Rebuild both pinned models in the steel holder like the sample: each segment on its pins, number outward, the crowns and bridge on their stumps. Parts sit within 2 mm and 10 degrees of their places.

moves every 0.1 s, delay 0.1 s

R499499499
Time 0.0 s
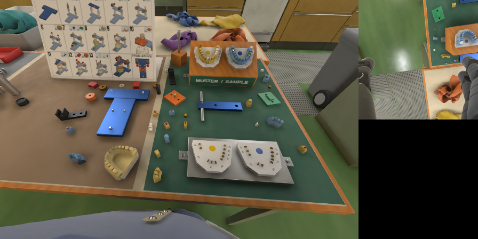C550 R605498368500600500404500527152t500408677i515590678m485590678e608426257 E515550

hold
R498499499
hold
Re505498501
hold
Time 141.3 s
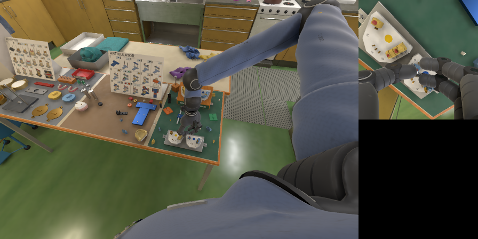C552 R513678365499600500587501550003t500486659i515511659m485512660e606542383 E480552

hold
hold
R500499506503504500500
R501499514507509499500e498497500
R502500523511516498500e491497504
R502502529514520497500e484500507
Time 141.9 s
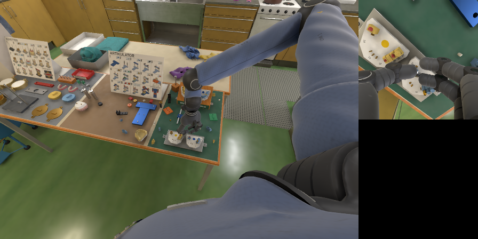C552 R513676370500600507591497541003t500486659i515511659m485512660e604539384 E480552

R501508529515520497500e475504510
R501517525513518496500
R501520520510514496500
R501523513507510497500
R500520505504505498500
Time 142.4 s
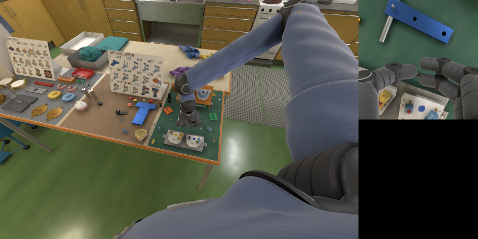C552 R515685384511596526599486509003t500486659i515511659m485512660e590545389 E480552

R500513500
R500506498
R500503498501500500500
R499501499
hold
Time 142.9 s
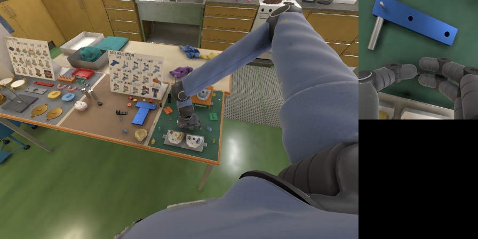C552 R515691385513595528599485506003t500486659i515511659m485512660e587548390 E480552

hold
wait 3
Rt500498500i500502500m500502500
Rt500497500i500503500m500503500
Rt500495500i500505500m500505500
Rt500495500i500506500m500506500
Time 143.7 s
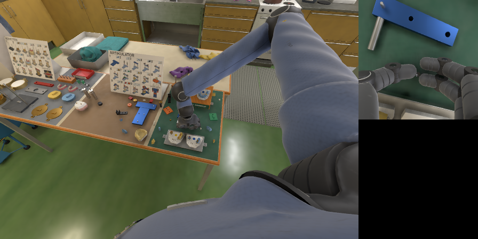C552 R515691385513595528599485506007t500484659i515513659m485514660e587548390 E480552

Rt500496500
hold
hold
hold
R500495499i500501500
R500488499
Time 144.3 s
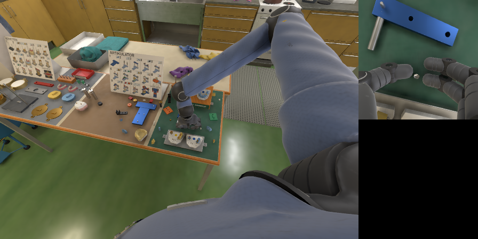C552 R515691385513595528599485506016t500480658i515518659m485519660e588548390 E480552

R500483496497500501500
R500481491493500503500
R500484487489500505500e534490489
R501489483485500507500
R500493484484500508500
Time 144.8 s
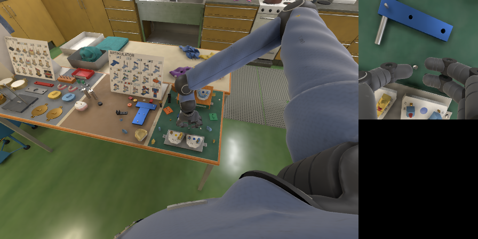C552 R515685381508598516599491507017t500479659i515519660m485519660e600545385 E480552

R500498487487500507500
R499498492492500504500
hold
hold
hold
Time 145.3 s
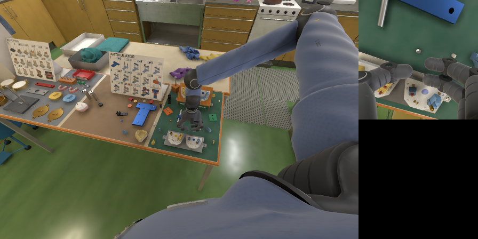C552 R515685376500600500600500507017t500479659i515519660m485519660e608547382 E480552

hold
hold
R499505506500497500500
R498511513500494500500
R497515516500492500500
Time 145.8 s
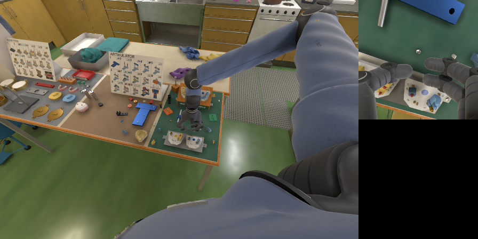C552 R514687378500600500599500511017t500479659i515519660m485519660e607548383 E480552

R497516515500492500500
R498514510
R499510504501498501500
R500505500
hold
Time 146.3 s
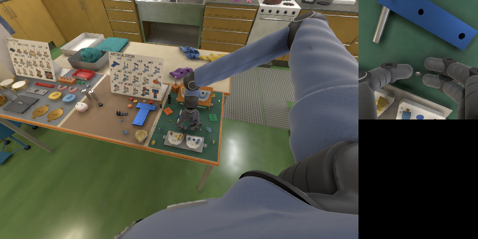C552 R514694384500600500598500520017t500479659i515519660m485519660e606552383 E480552

Ri500500501
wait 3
R499500498
hold
hold
Rt500505500i500495500m500496500
hold
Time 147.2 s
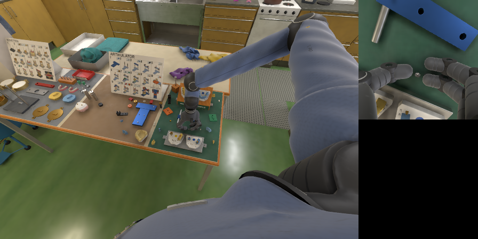C552 R514695384500600500598500520017t500479659i515519660m485519660e605552383 E480552

Rt500505500i500495500m500496500
Rt500503500i500496500m500496500
Rt500503500i500496500m500496500
Rt500503500i500496500m500496500
Rt500504500i500496500m500496500
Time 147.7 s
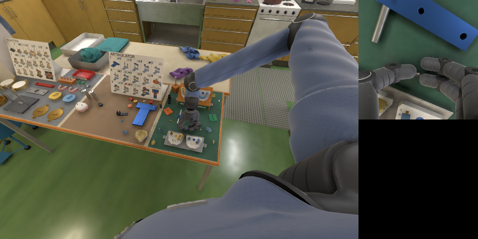C552 R514695384500600500598500520003t500486658i515512659m485512659e606552383 E480552

Rt500499500i500496500m500501500
R500500499t500500499i500501500m500499500
hold
Rt500501500i500501500
hold
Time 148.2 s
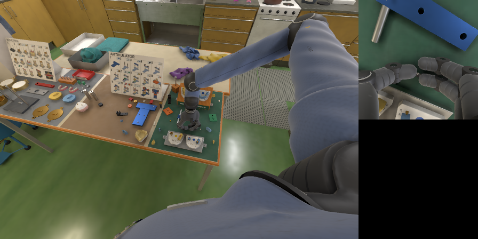C552 R514695384500600500598500520002t500486658i515510659m485512660e606552383 E480552

hold
R499490497
R499478493500498500500
R499465482500492500500m500498499e505479497
R498460469500486499500
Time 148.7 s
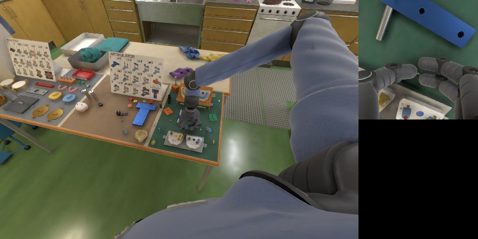C552 R514688382499600500597501522002t500486659i515509659m485512660e607546382 E480552

R498470460500482499500
R498485458500481500500
R498502468499486500500
R498510482499492499500
R499508493
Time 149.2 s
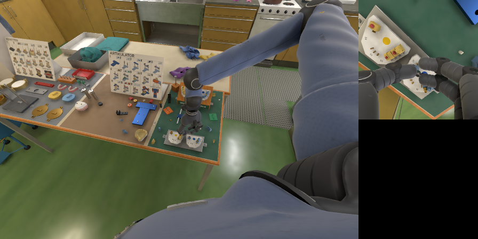C552 R513679365500600500587500549002t500486659i515509659m485512660e605543384 E480552

hold
hold
hold
hold
R499502498
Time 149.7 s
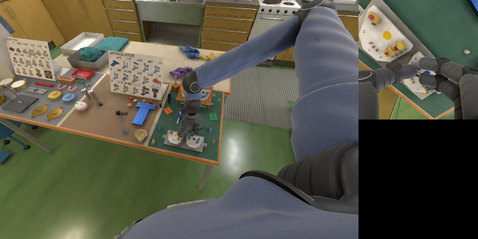C552 R513680364500600500587500550002t500486659i515509659m485512660e605543383 E480552

R499506498
R499505498
R500502498
R500501498
R500501498
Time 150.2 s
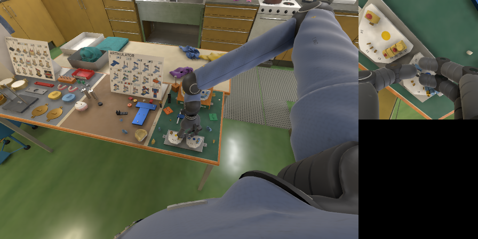C552 R513682363500600500587500550002t500486659i515509659m485512660e605545384 E480552

R499501498
R499502499
hold
hold
hold
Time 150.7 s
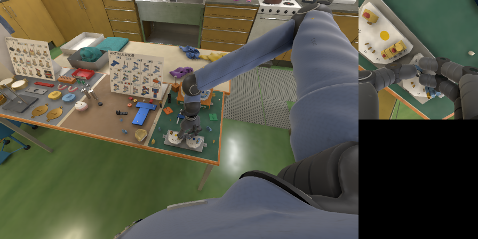C552 R513684363500600500587500550002t500486659i515509659m485512660e604546384 E480552

hold
Rm500499500
Rt500499500i500501500m500501500
Rt500497500i500503500m500503500
Rt500496500i500504500m500504500
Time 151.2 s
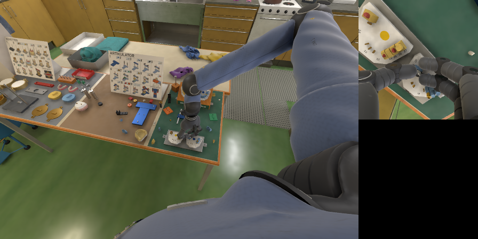C552 R513684363500600500587500550003t500486659i515510659m485512660e605546384 E480552

Rt500496500i500504500m500504500
Ri500504500
Ri500504500
R499498499
R499491499i500502501
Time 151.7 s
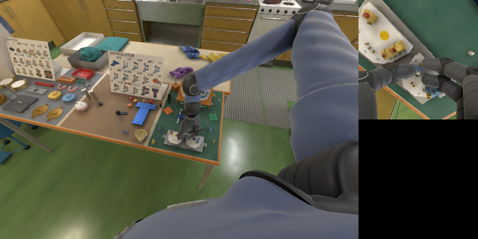C552 R513684363500600500587500550012t500482659i515516659m485517660e604546384 E480552

R497484499501502500500t500496500i500504501m500504500
R488481503501511500500t500494500i500506501m500506500
R477482508502522500500t500495500i500505500e482491507
R466487512503531499500e466493512
R459492514504536499500e455497515
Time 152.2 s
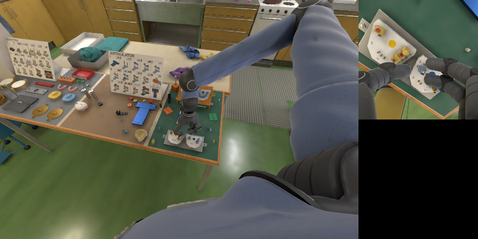C552 R506677366500600502596499529023t500476659i515522660m485522660e596542387 E480552

R458496514504539498500e449501515
R457496514504540497500e445501513
R457500513504540496500e442506511
R456500513503541496500e443507509
R456502513503540496500e445508506
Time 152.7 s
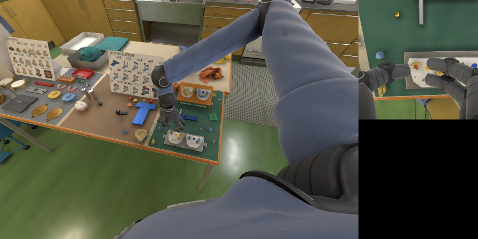C552 R484673375509599507590495456024t500476659i515523660m485523660e566540393 E480552

R459508511502537496500e442499503
R469512508502529497500e453499501
R478509507502519498500e470503500
R490510501501509499500
R497503500500503500500
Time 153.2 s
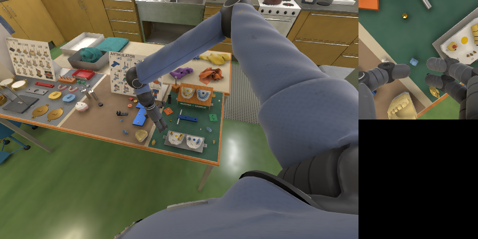C552 R468681380518598502554493416024t500476659i515523660m485523660e545544394 E480552

hold
hold
hold
R499499498
hold
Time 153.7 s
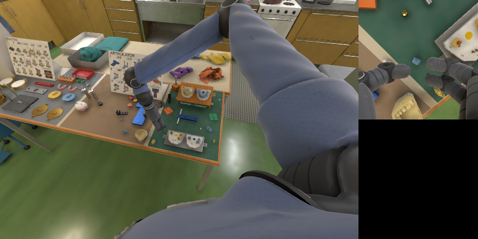C552 R467680380517598502553493415024t500476659i515523660m485523660e544544394 E480552

R500499498
hold
hold
hold
R502506500
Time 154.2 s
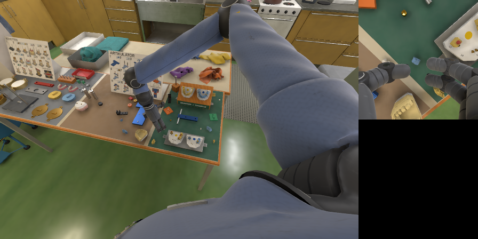C552 R467680380517598502553493415024t500476659i515523660m485523660e545544394 E480552

R504513502
R505518503
R505518503
R503514501
R501509499
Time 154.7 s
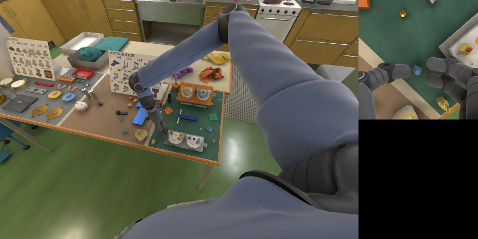C552 R470689381517598502553492415024t500476659i515523660m485523660e546550394 E480552

R500504498
hold
R499499499
Rt500507500i500495500m500495500
hold
Ri500495500m500495500
